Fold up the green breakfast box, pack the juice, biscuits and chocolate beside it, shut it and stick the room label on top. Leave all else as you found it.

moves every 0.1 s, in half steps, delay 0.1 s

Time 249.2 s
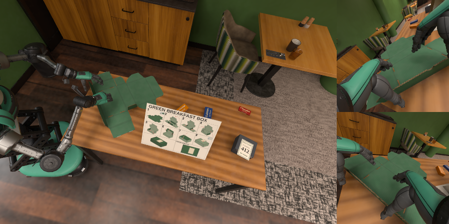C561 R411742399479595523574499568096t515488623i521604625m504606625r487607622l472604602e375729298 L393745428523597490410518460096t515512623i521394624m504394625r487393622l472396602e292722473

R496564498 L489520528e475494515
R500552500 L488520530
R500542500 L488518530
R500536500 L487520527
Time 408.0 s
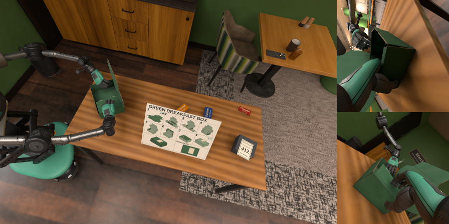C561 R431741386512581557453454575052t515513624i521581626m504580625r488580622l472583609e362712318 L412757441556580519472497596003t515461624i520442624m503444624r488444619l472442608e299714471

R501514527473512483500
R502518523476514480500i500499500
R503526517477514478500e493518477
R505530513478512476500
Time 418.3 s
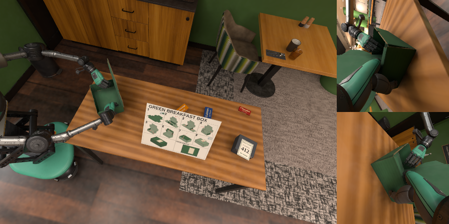C561 R436755387537588530442497581003t517545623i521565624m504562625r488561620l473562609e361714318 L412757442556580519472497596003t514461623i520442623m503444623r488443620l472442608e299714471

R495506506501518479500t502524488l500501500
R495506506501514483500
hold
Rl500499500
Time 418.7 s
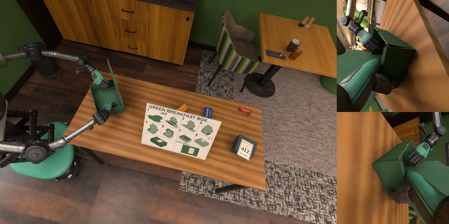C561 R435755387552581526450504587003t517545623i521564624m504563625r488561620l473563609e358722308 L412757442556580520472496596003t514461623i520442623m503444623r488443620l472442608e299714471

Ri500493498
hold
L498518499
Rl500501500 L498510499
R499504506 L498506499
Rt502524488
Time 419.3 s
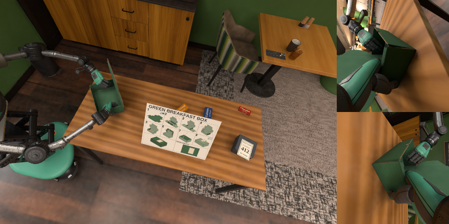C561 R435755387552581526451504587003t516545623i521564624m504563625r488561620l473562609e357723308 L412757442556581520472496596004t515461623i520442623m503444624r488443620l472442608e299714471

hold
Rl500499500
Rr500497499 L501508498
hold
Lt505475489m502511495
B500498501
B498493504
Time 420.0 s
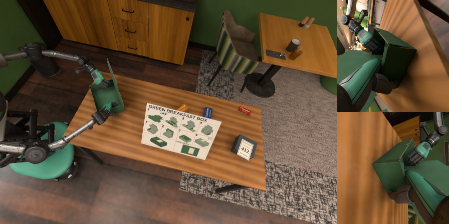C561 R435755387552581526451504587003t516545623i521564624m504563625r488561620l473562609e357723308 L412756442556581520472496596004t515461623i520442623m504444624r488443620l472442608e299713471

B496486507
B494478511
B492470515
B491463518
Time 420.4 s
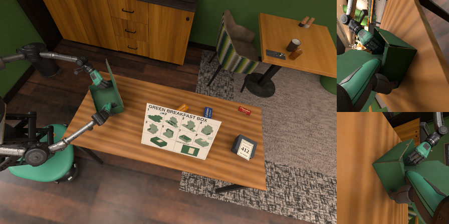C561 R435755385552581527448504585003t516545623i521564624m504563625r488561620l473562609e359723304 L410756439555581521469496595004t515462623i520442623m505445624r488443620l472442608e297713466

B490458521
B489453524
B487449526
B487446528
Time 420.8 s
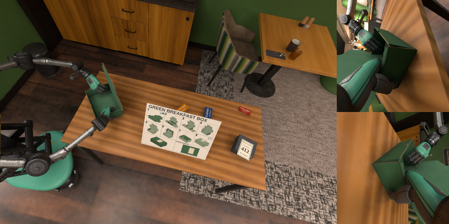C561 R434755378550581531443504582003t516545623i521564624m504563625r488561620l473562609e364723292 L406756430554581525463496593004t515462624i520443623m505445624r488443620l472442608e291713450

B486444529
B486442530
B486441530
Rt501523488m501491496r500496498l500501500 B487442529
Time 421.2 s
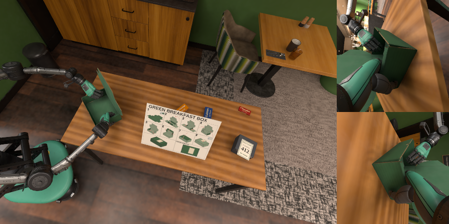C561 R435755368547581535436504576003t516545623i521564624m504563625r488561620l473562609e372723277 L402756417551581530455496589004t515462624i520443623m505445624r488443620l472442608e286713428

B487445528
B487448527
B488452525
B489456523
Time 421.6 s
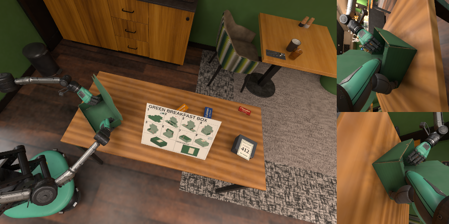C561 R436755358544581539429504571003t516545623i521564624m505563625r488561620l473563609e381723262 L399756405548581534447496585004t515462624i520443623m505445624r488443620l472442608e282713405

B491462520
B492468516
B493475513
B495482509
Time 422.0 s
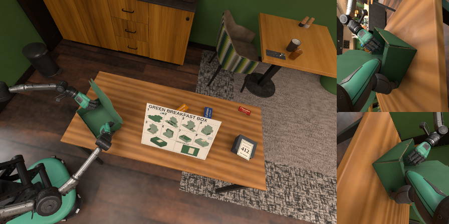C561 R437755352541581541426504567003t516545623i521564624m505563625r488561620l473563609e388723253 L398756396546581537443496582004t515462624i520443623m505445624r488443620l472442608e281713389

B498490505
hold
hold
hold
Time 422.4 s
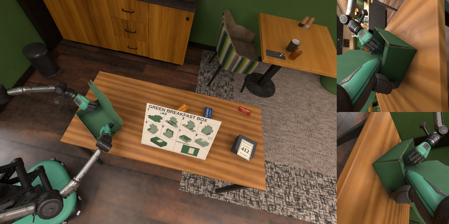C561 R438755350541581542425504566003t516545623i521564624m505563625r488561620l473563609e391723250 L397756394546581537442496581004t516462623i520442623m505445624r488443620l472442608e281713384

hold
R502504501503502495500 L500504500506496496500
R500506500506504487500t499518492i500497500m500493497r501497499l500499500 L501508498512494494500t504479492i500506498m499509496r500500501
R499510502508504484500t499515494i500498500 L499510497514492493500t503483494i500505499m499507497r500499501
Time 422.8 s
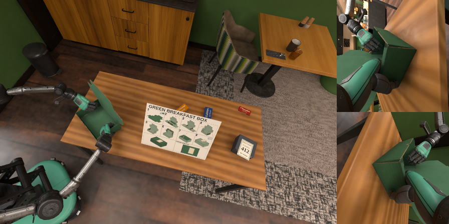C561 R438755351543580542425505566003t516545623i521564624m505563625r488561620l473563609e391723249 L397756394547579540440495580004t516461623i520442623m505444624r488443620l472442608e280713385

R499510502508504484500t498512495i500499500m500494497r500498499 L499514497515492492500t503485495i500503499
R501514503510504485500t498511496i500499500m500494498r500498499l500501500 L501516498513492491500t503487495i500502499r500501500
R501518503510504483500t498510496i500501500 L501518498512494493500r500501500
R501524503511502481500t497509496m500495498r500499500 L500524500514496493500t502488496i500501500m500507497l500499501
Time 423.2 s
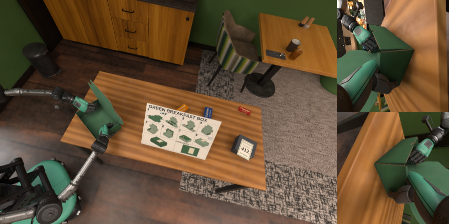C561 R438755351552573545428509569005t517544624i521565625m505563625r488561620l473563609e390726245 L397757394549571551435491576005t515462624i520442624m504444624r488443621l472442608e277714385

R504530502511500481500t497510496i500496499m500497499r500501500 L500528500514496493500t502489496
R504536502510498483500t500513495r500503502 L501534503512498493500t501486495m500503499
R505542503510496485500t500513495i500497499 L503540504513502491500t501487495l500501500
R506542501509496486500t499513495
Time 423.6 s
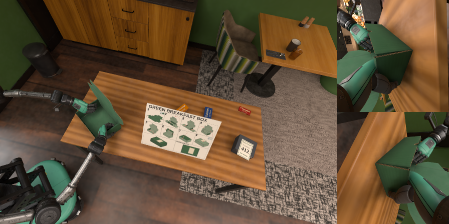C561 R438755351559566546431512571005t518542624i521564624m505562625r488563621l473563609e389729242 L397757394550565557433488573006t515463624i520442624m504444625r488443621l472441609e276715385

Rt498513495r500499500 L502540505
R506544501 Ll500501500
Rt498512495
hold
hold
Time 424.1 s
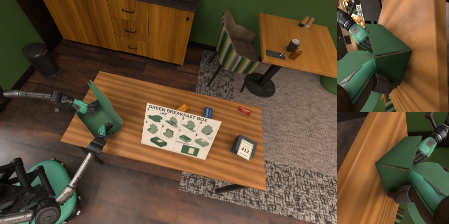C561 R437755351560565546431512572005t518542624i521563624m505562625r488563621l473563609e389729242 L397757394550565558432487573006t515463624i520442624m504444625r488443621l472442609e276715385

R506542501t499506498i500499500m500499500 Lt501493498m500501500
R508540502t500501500i500501500m500501500 L504538506t500499500i500499500m500500501
R508538502t500499500r500501500l500501500 Lt500501500m500499500r500499500l500499500
Rt500499500i500502500m500502500r500502500l500502500 L503536508t500501500i500498500m500498500r500498500l500498500
R509536500t500499499i500503500m500503500r500503500l500503500 Lt500501499i500497500m500497499r500497500l500497500
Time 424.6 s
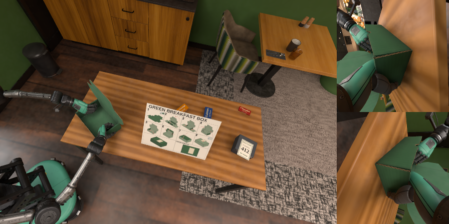C561 R437755352560565547431512571008t519540625i521564624m505562625r488563621l473564609e389729242 L398757393550565557433488573009t515466624i520441624m504444625r488443621l472442609e276715385

Rt499498499i500503500m500503500r500504500l500504500 Lt500501499i500497500m500496500r500496500l500496500
Rt498489499i500507500m500506500r500506500l500505500 Lt500507500i500493501m500491500r500492500l500492500
Rt496485500i500506501m500504500r500504500 Lt500508500r500493501l500492500
Rt497489500i500503501m500501500r500501500 Lt500506500r500495501l500493500
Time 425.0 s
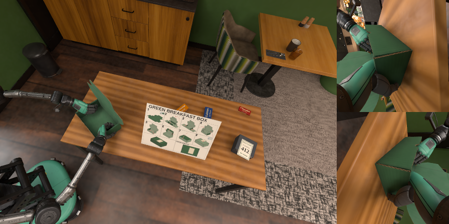C561 R437755352560564548431512571020t518533624i521570624m505568625r488569621l473569609e389730242 L398757393551564557433488573020t515471624i520435624m504436625r488436621l472435609e276715385

Rt498496501i500499501r500498500 Lt500502500
R508536497505498494500t499495500i500503500m499504500r500503500l499505500 L499532511t500502500i500497500m500497500r500496500l500496500
R509524495504500500500t500494500i500505500m499507500r500506500l499507500 L498522508500498496500t500506500i501493500m500492500r500492500l500493500
R509510495505504509500i500503500 L498508508491496496500
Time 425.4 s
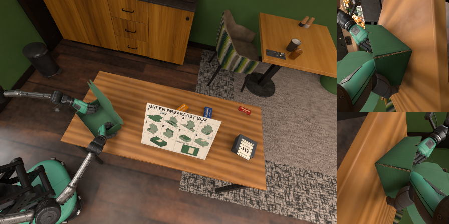C561 R437755352560565547431512571033t515523624i521573625m504570625r488570621l473573609e388730241 L398757393551565557433488573029t515475624i521432625m504432625r488431622l473429609e276715385

R507494494505506513500t500497500 L497490507487494494500
R502478492504506515500 L494474504485492495500
R491464491500506518500 L487462494481494502500
R485464490496506518500 L483460490481496507500
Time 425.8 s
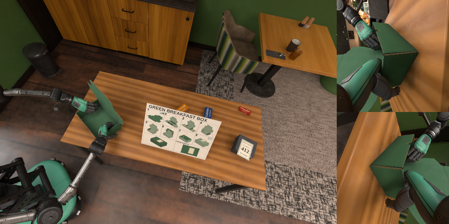C561 R437752351553572545433503575040t515519624i521575625m504575625r488575621l472577609e389729241 L397754394548572551429497570040t515480624i521426625m504425625r488425622l473424609e274715386

R490478493495504511500 L488476492488498506500
R496496498
L502502501
hold
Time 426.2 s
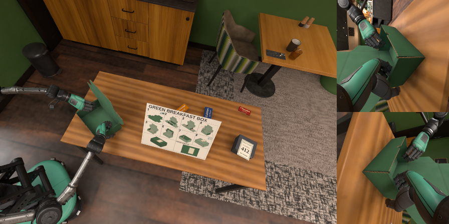C561 R435748349549577541435501576040t515519624i521575625m504575625r488575621l472577609e390727241 L394749392544577547428499569040t515481624i521426625m504425625r488425622l473424609e273712387

hold
hold
R499502497 L498502499
hold
R499502497 L498502499
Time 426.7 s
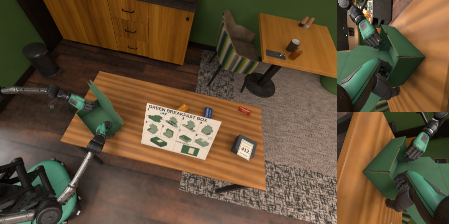C561 R435748349549577541435501576040t515519624i521575625m504575625r488575621l472577609e390727241 L394749392544577547428499569040t515481624i521426625m504425625r488425622l473424609e273712387

hold
hold
hold
L501514503507502499500t500495500i500503500m500504500r500505500l500504500e502496501
L504524506516504499500
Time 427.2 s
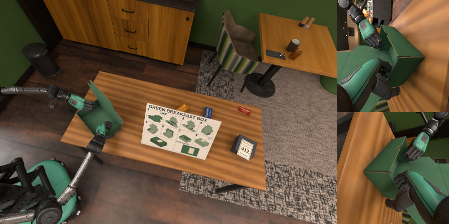C561 R435748349549577541435501576040t515519624i521575625m504575625r488575621l472577609e390727241 L394750392545576547428499570040t515480624i521426625m504426625r488425622l473424609e273712387

R500500500 L505528509518506500500i500503500m500504500r500505500l500504500
L504530506516506499500t500497500i500503500m500504500r500503500l500504500
L504528506515506496500i500503500
L503524504513504495500t500499500i499500500m501500500
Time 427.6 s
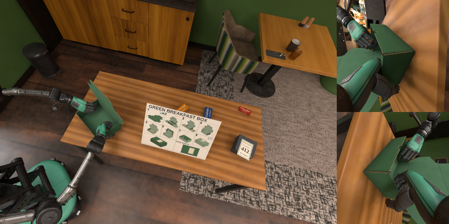C561 R435748349549577541435501576040t515519624i521575625m504575625r488575621l472577609e390727241 L395756394547569554431491572030t515475624i521430625m504431625r488431622l473429609e273713386

L501520503511502496500t501489498i499505500m501502500
L499528502510502498500t500499500i500499500m500500501
L500534504510502498500t501491498i500504499m500503499
L499538506511500496500t499505501i500499500m499500500
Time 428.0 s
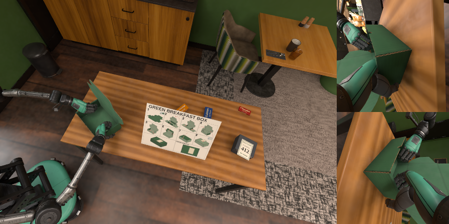C561 R435748349549576542435501576040t515519624i521575625m504575625r488575621l472577609e390727241 L396756394550565557432488573023t516470623i521433625m504432625r488432622l473430609e274714386

L497534507i500500501
Lm500499501
Lt500503501
Lt500502501
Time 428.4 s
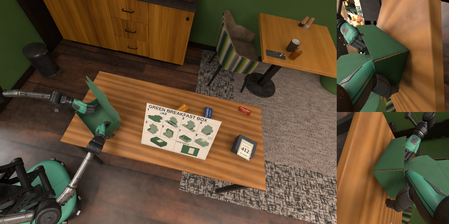C561 R435748349549576542435501576040t515519624i521575625m504575625r488575621l472577609e390727241 L396757394550564558432487572027t515474624i521433626m504432625r488432622l473430609e274715386

hold
hold
R504510506495496506500
R507518508490492513500 L498528508t500499500
R509520509490492513500 L498528508
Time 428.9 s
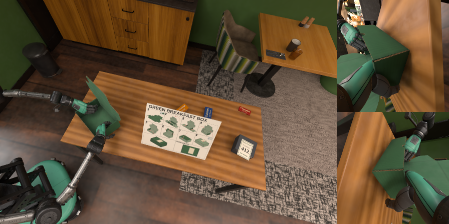C561 R435748349549577541435501576040t515519624i521575625m504575625r488575621l472577609e390726242 L396757394550564558432487573029t515476625i521433626m504432626r488432622l473430609e274715386

R506520510490494511500 Lt500498500
R506520507492496507500 L498528508
R505520504495496506500 Lt500498499
R503520504496498505500
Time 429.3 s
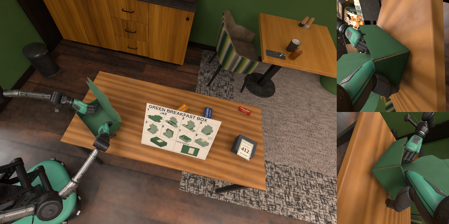C561 R436753350539584538430500572040t515519624i521575625m504575625r488575621l472577609e391723249 L397757394550564558432487572027t515474625i521433626m504432626r488432622l473430609e275715385

R505518504496500503500 L496528509
R505520504496500503500
R505518504496500503500 L496526509
R503512504 Lt501500500
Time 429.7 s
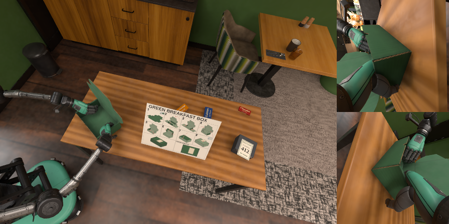C561 R436756350536586536430500571040t515519624i521575625m504575625r488575621l472577609e390723251 L397757393549564559432487572026t515473624i521433626m504432626r488432622l473430609e275715385

Ri500499500
Lt500501500
Ri500499500 Lt500501500
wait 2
L495530511
Ri500499500 L495532511
L492534512
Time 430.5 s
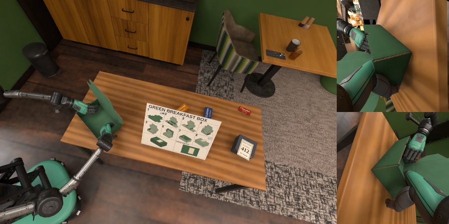C561 R436757350535587536430500571040t515519624i521575625m504575625r488575621l472577609e390722252 L397757393549564559431486571027t515474624i521433626m504432626r488432622l473430609e275715385

L492536512t500500501
Ri500498500
hold
Lt500499500
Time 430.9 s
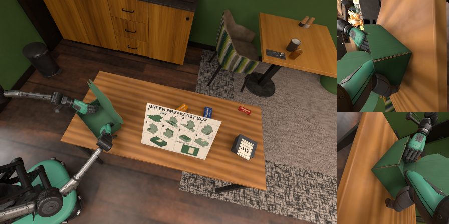C561 R436757350535586536430500571040t515519624i521575625m504575625r488575621l472577609e390722252 L397758393549565559431487571027t515474625i521433626m504432626r488432622l473430609e275715385

L494534513
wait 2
L495534511
Ri501498500 L498536510t499499499
L498536508
L499536506
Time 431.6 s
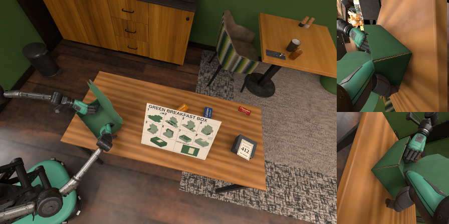C561 R436757350536586535430500571040t515519624i521574625m504575625r488575621l472577609e390723252 L397758393549565559431487572027t515474625i521433626m504432626r488432622l473430609e275715385

Ri501499500
hold
Ri501500501
Lt501500500
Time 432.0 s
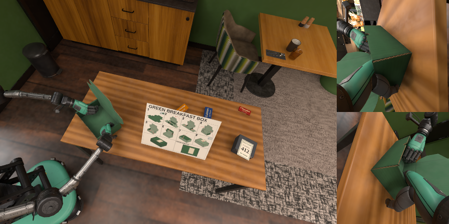C561 R436757350536586535430500571040t515519624i521573625m504575625r488575621l472577609e390723252 L398758393549565558432487572026t514473624i521433626m504432626r488432622l473430609e276715385

hold
Ri500501500
hold
L498534508
L499534506
Lt500500501
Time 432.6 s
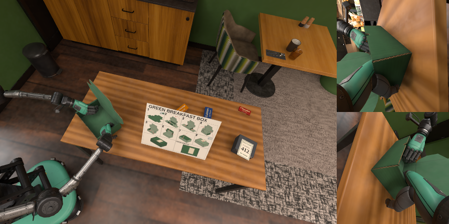C561 R436757350536586535430500571040t515519624i521574626m504575625r488575621l472577609e390723252 L398758392550565558432487573027t515474624i521433626m504432626r488432622l473430609e276715385

L499534506
Ri500502499
hold
Lt500498500
hold
L498532508t501500500i500498500m500499500r500499500l500498500
R503500504i500501501 L497520507501496494500t501507499i500493500m500493500r500493500l500493500
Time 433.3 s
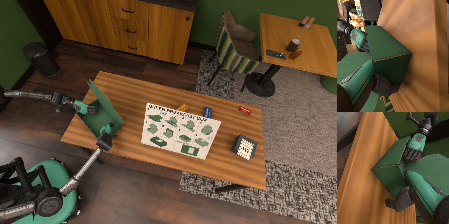C561 R436757350536586535430500571040t515519624i521574625m504575625r488575621l472577609e390723252 L398758392550565557433488573027t515474625i521433626m504432626r488432622l473430609e276715385

R501496503 L495504506494494493500t501508499
R498486499500502500500 L493488506491492491500t500507499
R495476496500504500500 L489470504488492492500t500504500r500499500
R491466491500506500500i500499500 L485456495487494496500
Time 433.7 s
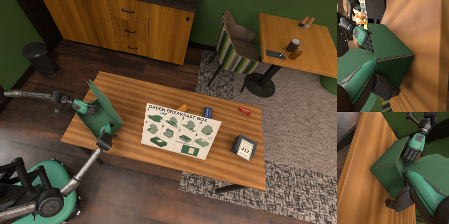C561 R436755350536587535430500572041t515519624i521575626m504575625r488575621l472577609e390723251 L397757393548569554429494570041t515482624i521426626m504426626r488425622l473424609e274716385

R488460488500506500500 L480454486487494500500t500499500
R487456485499506502500 L475450482485492504500
R486450482500508504500 L471446482480492508500
R483444476500512509500 L471446482475490510500
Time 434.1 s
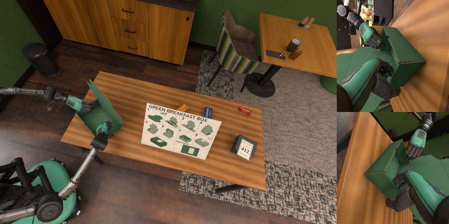C561 R434746347537587533434500575040t515519624i521575626m504575625r488575621l472577609e392722247 L392746390545575548426501567042t516482624i521426626m504425626r488425622l473423609e270713387

R482442469503514512500e513490464 L472448484472490511500
R481446465503518517500 L471454486471486510500
R485452462500522518500 L468458487473484509500
R489464464500522518500 L465464490475480506500e477480507
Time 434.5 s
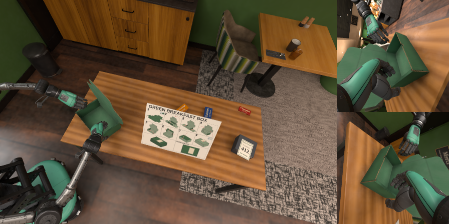C561 R429734340532590530444492582040t515519624i521575626m504575625r488575621l472577609e394720239 L385736386535587535419508558041t516482624i521426626m504425626r488425622l473423609e268708389

R490472464501524516500 L461470493478476505500
R493476463499524515500 L461474494480474504500
R497478465500522513500 L464478496481476502500
R497488479500514509500 L477486498488484503500
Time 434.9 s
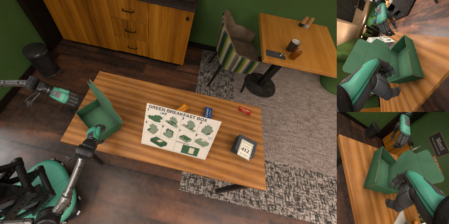C561 R428728333527593526458487590040t515519624i521575626m504575625r488575621l472577609e395720232 L377730384527592527411513544041t516482624i521426626m504425626r488425622l473423609e262705390

hold
hold
L502502501
hold
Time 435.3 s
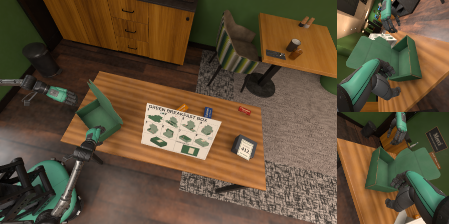C561 R427727330524594524465485592040t515519624i521575626m504575625r488575621l472577609e394720229 L374728384524594524408514537041t516482624i521426626m504425626r488425622l473423609e259704390

hold
R501500498
R501498498 L500498500
hold
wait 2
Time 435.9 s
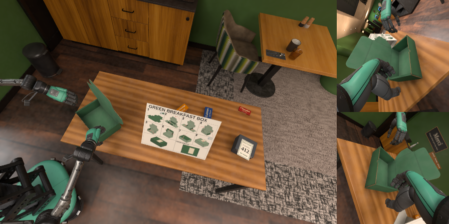C561 R427726330524594524464485592040t515519624i521575626m504575625r488575621l472577609e395720229 L375728384524594524408514537041t516482624i521426626m504425626r488425622l473423609e259704390

R486474478509516518500t500494501i500506500m500506501r500506500l500506500 L479474501481494493500t499505501i500494500m500494500r500494500l500494500
R475448455519530535500t500489501i500511500m500511501r500512500l500512500 L460448505462486486500t499511501i500488500m500489500r500488500l500488500
R468436442522536542500t500484500i500516500m500516500r500516501l500515499 L449436505457484484500t500515500i500484500m500484500r500485500l500485498
R467438444521536543500t500483500i500517500m500517500r500516500l500514496 L450438503457484484500t500517500i500483500m500483500r500483500l500486496
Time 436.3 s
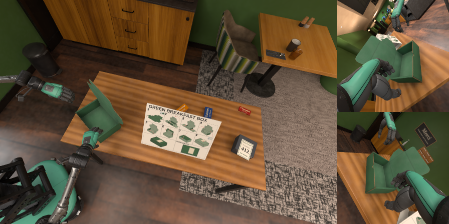C561 R423719324512595530481473594056t515512625i521583626m504583626r488583621l472587609e394721223 L369721384529595509407526527057t515489625i521417626m504417626r488417622l473413610e254703390

R469442445520534543500t500483499i500514500m500517499r500516500l500512495 L453440506454484485500t500513499i500488499m500487499r500487500l500490496
R473446450519532540500t500488499r500512500l500509496 L457446506458486486500
R483466470512520526500i500505500 L474466503475492492500
R494488490i500504499 L491488500490498498500i500499500m500499500
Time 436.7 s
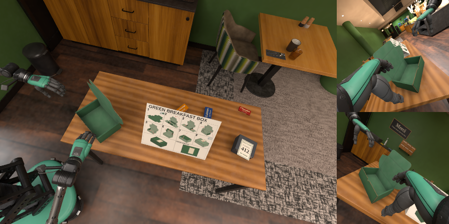C561 R416707313494590543515458590093t515492624i521600626m504602625r488602622l472601604e390722209 L360708384540590484409541506087t515504624i521403625m504402625r488401622l473402605e239699388

hold
Ri500501500 L501502503500500500500
hold
R498498499500500500500 L499498497
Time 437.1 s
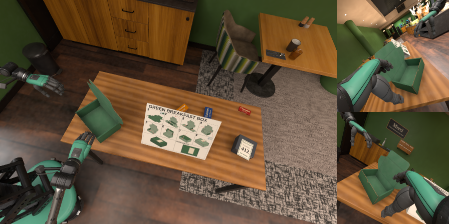C561 R416707313492590543516458589096t515491624i521603625m504602625r488603622l472602604e389722208 L360708384541590482409542505088t515504624i521402625m504401625r488401622l473401605e238699388

R498488499e498492499 L499490497e501494498
R498474499e496478500 L498476499e502488496
R497460496501500498500e491464500 L498460499501500498500e503482493
R497452496e490456502 L496450498e506478492
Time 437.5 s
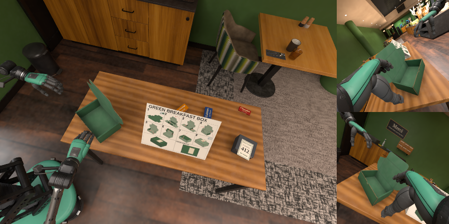C561 R416703313493590544516458589096t515491624i521603625m504602625r488603622l472602604e389720208 L360704384541590482409542505088t515504624i521402625m504401625r488401622l473401605e238697387

R499444497e493450506 L496444498e511474492
R500450500e493452506 L500450500e511474492
R500458500e492456503 L502458501e509472491
R500462500e490458502 L500462500e506472492
